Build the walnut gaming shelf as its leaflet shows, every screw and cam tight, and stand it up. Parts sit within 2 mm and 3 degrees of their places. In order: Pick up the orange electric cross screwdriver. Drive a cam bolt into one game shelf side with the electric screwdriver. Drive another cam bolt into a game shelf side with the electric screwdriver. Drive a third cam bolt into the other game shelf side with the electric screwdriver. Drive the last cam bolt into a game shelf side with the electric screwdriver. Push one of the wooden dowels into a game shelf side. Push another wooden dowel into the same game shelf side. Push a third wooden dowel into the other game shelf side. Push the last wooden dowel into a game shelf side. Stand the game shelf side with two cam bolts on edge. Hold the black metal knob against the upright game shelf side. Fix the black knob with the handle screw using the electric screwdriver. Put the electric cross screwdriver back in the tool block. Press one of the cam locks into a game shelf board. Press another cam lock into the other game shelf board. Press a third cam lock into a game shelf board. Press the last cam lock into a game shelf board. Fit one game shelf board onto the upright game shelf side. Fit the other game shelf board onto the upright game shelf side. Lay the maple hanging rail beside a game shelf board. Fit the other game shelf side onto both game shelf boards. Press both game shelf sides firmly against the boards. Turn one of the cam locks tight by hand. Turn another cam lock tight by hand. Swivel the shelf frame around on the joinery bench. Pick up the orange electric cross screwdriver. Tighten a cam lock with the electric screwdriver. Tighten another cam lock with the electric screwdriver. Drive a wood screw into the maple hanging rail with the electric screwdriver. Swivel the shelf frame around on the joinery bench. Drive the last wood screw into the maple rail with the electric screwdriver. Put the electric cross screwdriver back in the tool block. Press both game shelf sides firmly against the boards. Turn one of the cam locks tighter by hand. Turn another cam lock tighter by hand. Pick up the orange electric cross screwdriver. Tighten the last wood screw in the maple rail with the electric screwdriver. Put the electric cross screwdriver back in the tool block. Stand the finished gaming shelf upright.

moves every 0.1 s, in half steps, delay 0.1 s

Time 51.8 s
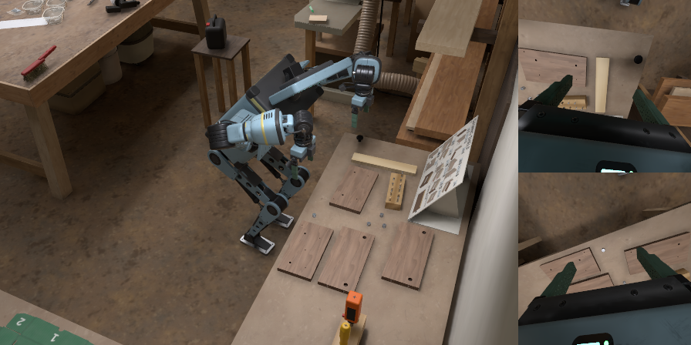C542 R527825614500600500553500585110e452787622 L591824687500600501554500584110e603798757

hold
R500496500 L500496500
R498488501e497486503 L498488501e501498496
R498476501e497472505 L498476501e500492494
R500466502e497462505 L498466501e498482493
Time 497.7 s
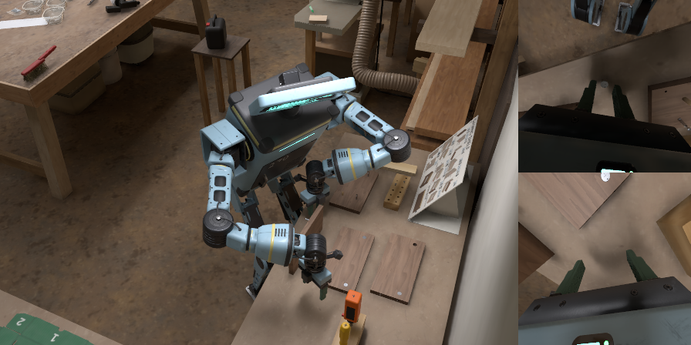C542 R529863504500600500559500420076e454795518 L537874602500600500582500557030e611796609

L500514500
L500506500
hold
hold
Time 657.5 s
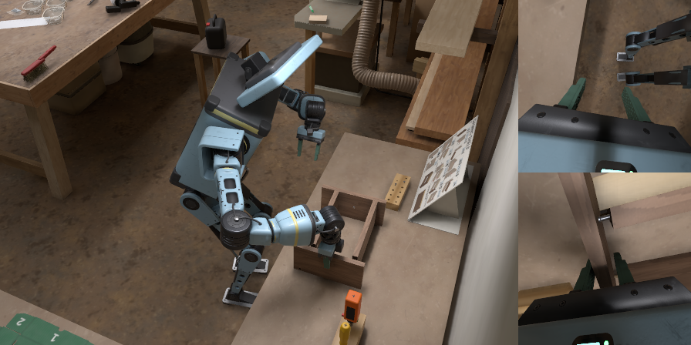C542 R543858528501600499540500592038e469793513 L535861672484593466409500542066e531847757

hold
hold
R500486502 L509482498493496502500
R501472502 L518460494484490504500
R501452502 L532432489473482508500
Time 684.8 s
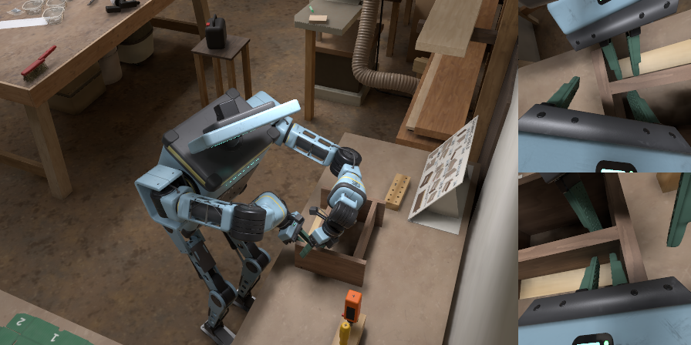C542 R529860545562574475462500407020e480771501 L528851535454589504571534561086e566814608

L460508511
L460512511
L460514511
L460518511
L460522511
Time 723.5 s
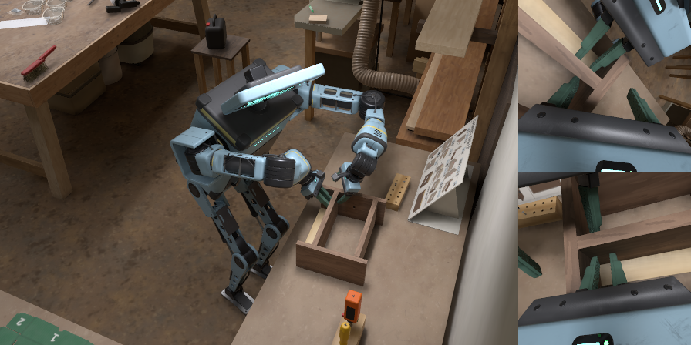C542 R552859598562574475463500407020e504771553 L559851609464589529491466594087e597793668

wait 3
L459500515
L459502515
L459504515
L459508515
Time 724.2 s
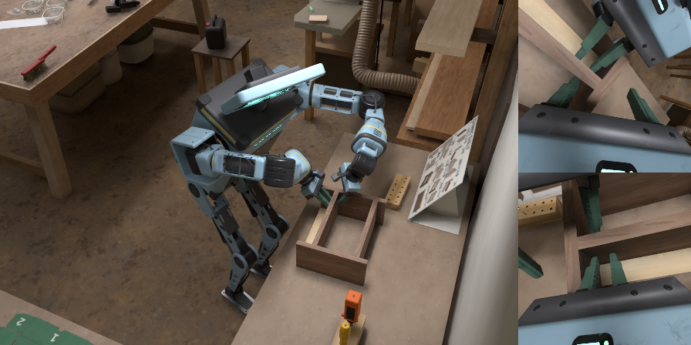C542 R552859598562574475463500407020e504770553 L559852609465589528491467594087e597793668

L461512515
L461516515
L459518517
L459522517
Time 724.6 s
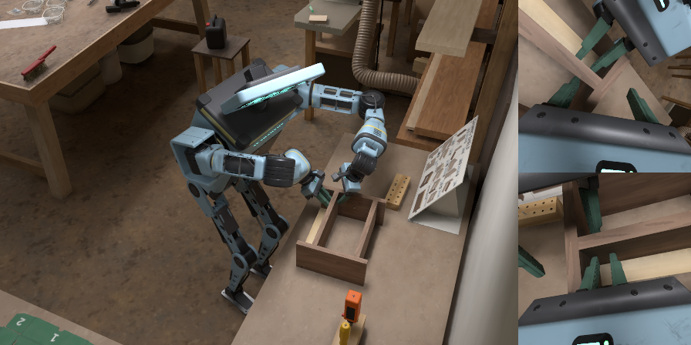C542 R552859598562574475463500407020e504770553 L559852609464589527492468594085e597794669

L459522517
hold
L461518517
hold
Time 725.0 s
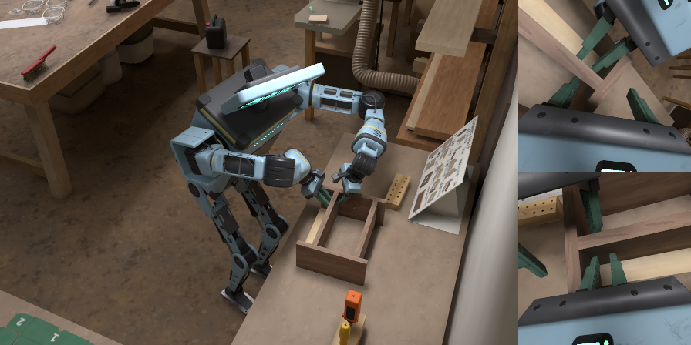C542 R552859598562574475463500407020e504770553 L559853609464589526492469595086e597794669

hold
hold
hold
L460516519
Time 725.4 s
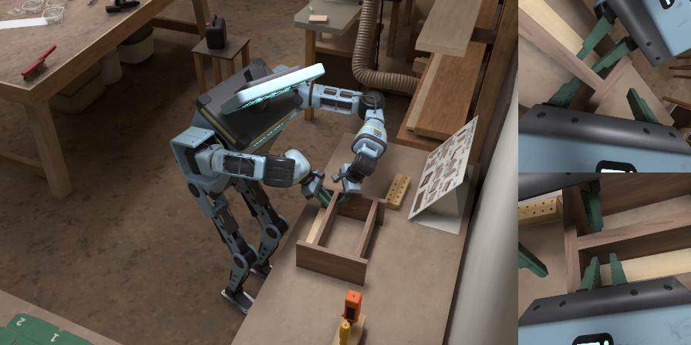C542 R552859598562574475463500407020e504770553 L559853609463589526492469595086e597794669

hold
R536494478 L465514518
R534494480 L469512515
R527494482 L476510513
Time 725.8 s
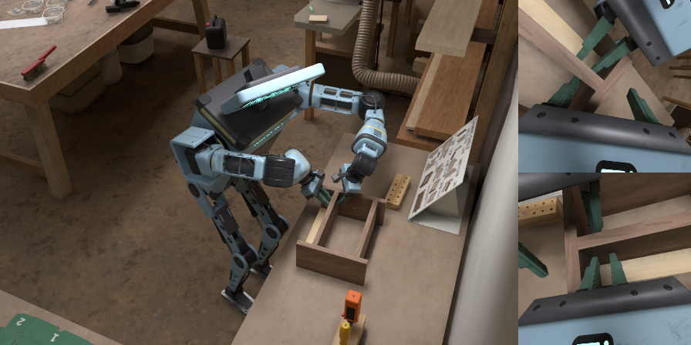C542 R552859598562574475463500407020e504771553 L559853609463589526492469595086e597794669

R520494486 L484508508
R513496489 L490504506
R506498493 L497502503
R500498498 L501498502
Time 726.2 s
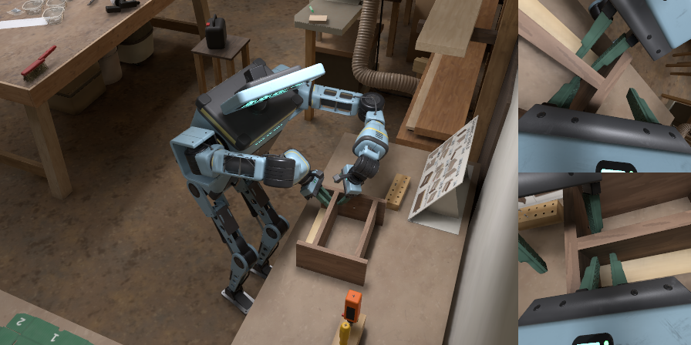C542 R552858598564572474462500407020e504771553 L560853608461587530497466594085e597795667

R496498501 L503496503
R493500502 L504496501
R493500502
R496500501
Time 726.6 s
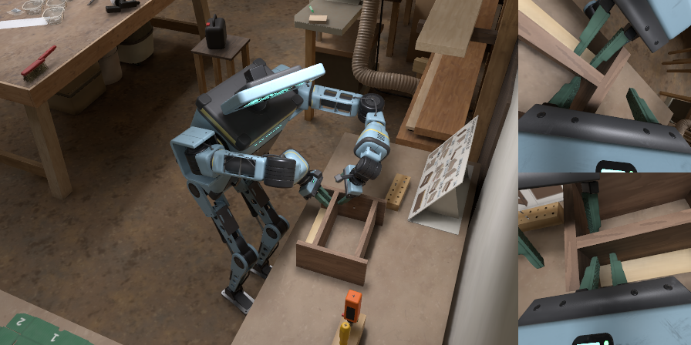C542 R551858598565571473462500408020e504771553 L561852609460586533501465594084e596795666

hold
hold
R502500500 L493500502
R507500498 L489498503
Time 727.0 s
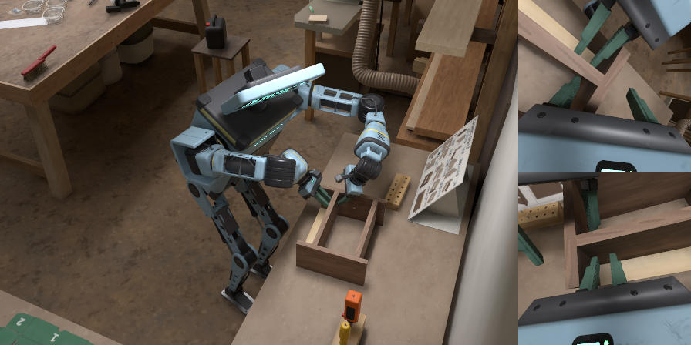C542 R551858598565571473462500408020e504771553 L560852609460586533501465594084e596795666

R512500495 L484498506502500500500
R514500493 L482496508
R521498491 L477496509
R528496488 L470496511
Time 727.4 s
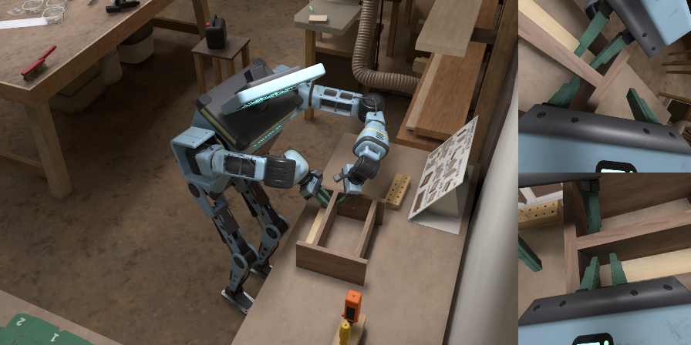C542 R552858598564572474463500407020e504771553 L559852609461586532498464593085e597795667

R533496483 L466494512
R538494481 L464494514
R541494477 L461494515
R543494478 L461496515
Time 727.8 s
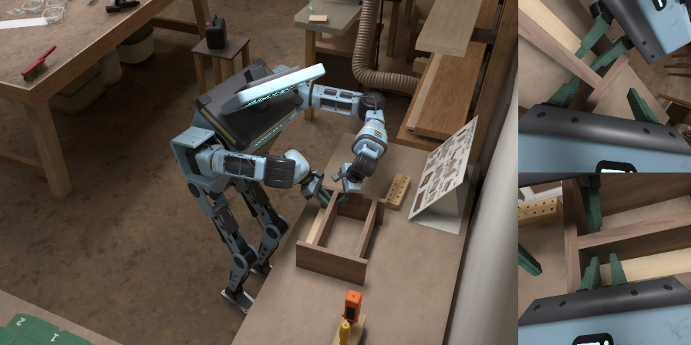C542 R552859598562574475463500407020e504771553 L559852609464588530493465594087e597794668

L461496515502516515507
R541492477 Le497504489
L459498515
hold
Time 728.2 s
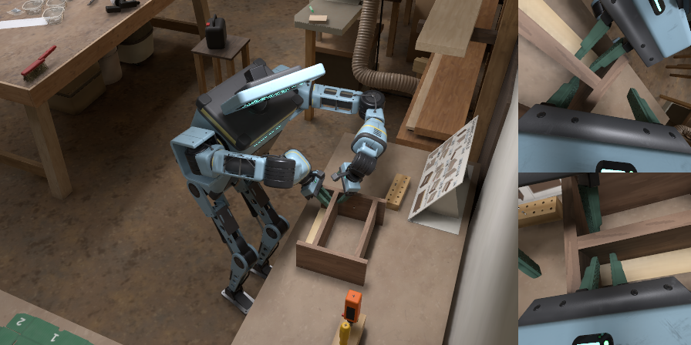C542 R552859598562574475463500407020e504771553 L559851609465589529491466594087e597792668

hold
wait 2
L461500515
L461502515
L461506515
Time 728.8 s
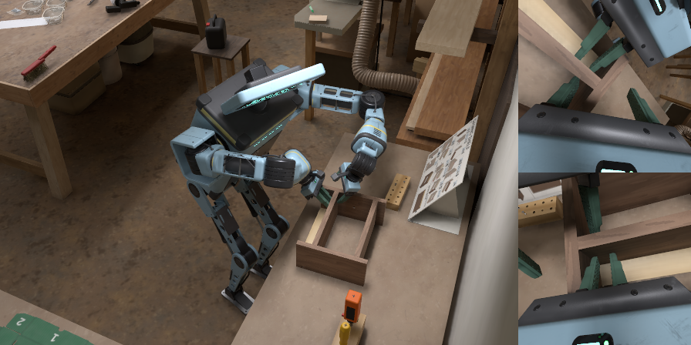C542 R552859598562574475463500407020e504771553 L559851609465589529491466594087e597792668

L461510515
L461514515
L461518517
L461522517
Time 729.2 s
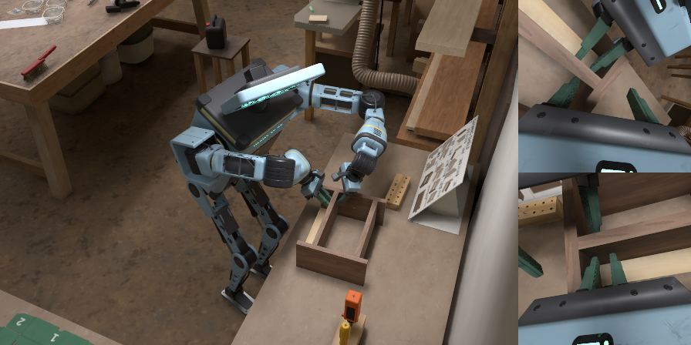C542 R552859598562574475463500407020e504771553 L559852609464589527492468594086e597793669

L461526517
L461524517
L461522517
hold
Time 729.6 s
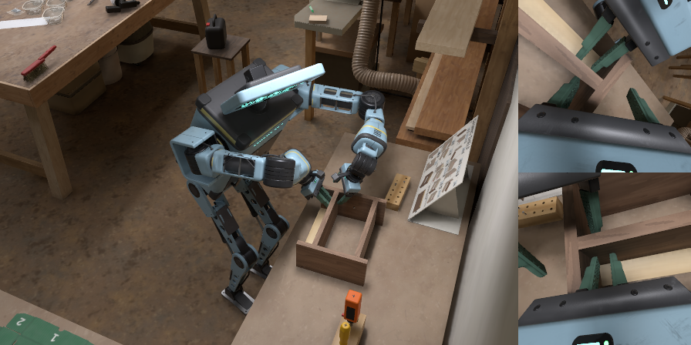C542 R552859598562574475463500407020e504771553 L559853609464589526492469595086e597794669

hold
hold
hold
R536492478 L465514518
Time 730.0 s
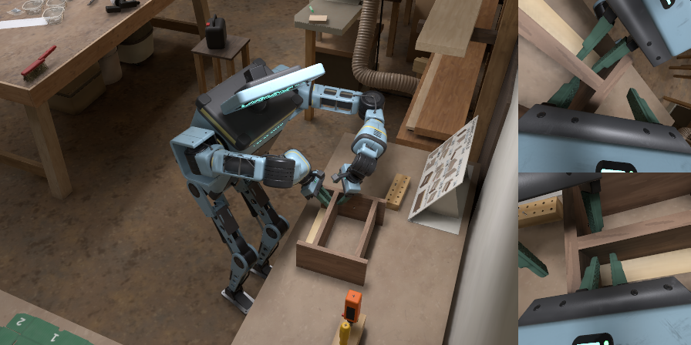C542 R552859598562574475463500407020e504771553 L559853609464589526492469595086e597794669

R532492479 L469512515
R527494482e502496507 L478510513
R520496486e503500505 L485508509
R513496491e500502498 L492504506
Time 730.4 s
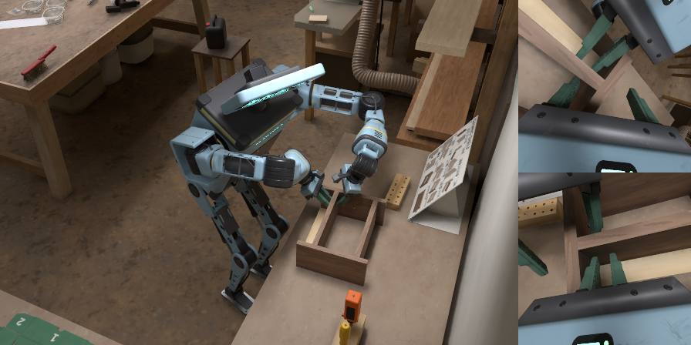C542 R552859598563573475463500407020e504770553 L559853609463588528494467594085e597794668

R506496493e501502502 L499502504
R500498498 L501498502
R496498501 L503494503
R491500502 L504496501501502502500
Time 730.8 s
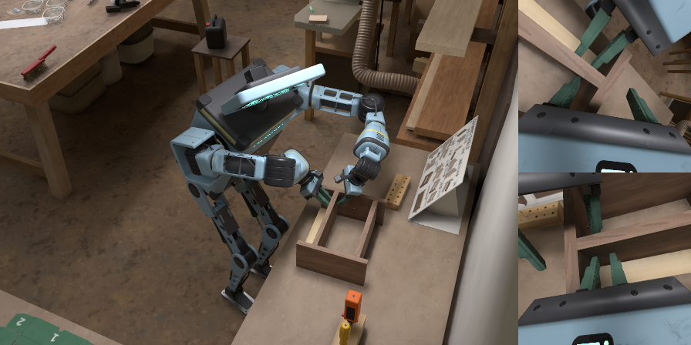C542 R552858598565571473462500407020e504770554 L560853608461586533500465594084e596795666

hold
R498500501 L500500500
hold
hold
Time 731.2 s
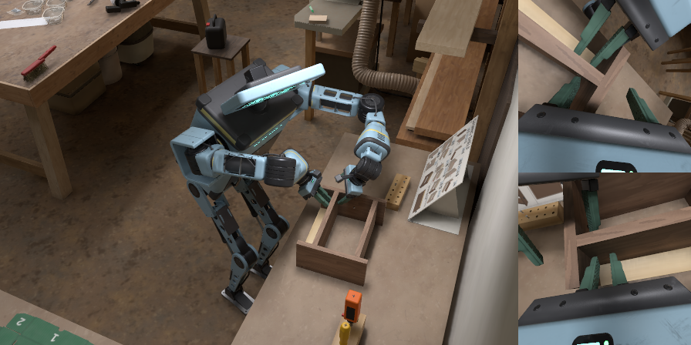C542 R551858598565571473462500408020e504771554 L561852609460585534502464593084e596795666

hold
R502500499 L495500503
R507500498 L488498505
R512500495 L484496506
R514500493 L482496506
